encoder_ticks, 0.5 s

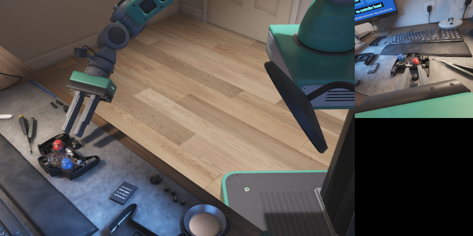R joints 12 59 33 45 -58 14 132, 693 149 52, 34 77 -55, 92 -40 0, 25. Torso joints 539. Camera 441 851 630, -1 -79 -61, -100 1 -1
2187,2723,2425,2557,1389,2211,3551,25,539

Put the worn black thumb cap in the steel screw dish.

2181,2760,2432,2547,1402,2168,3536,25,540
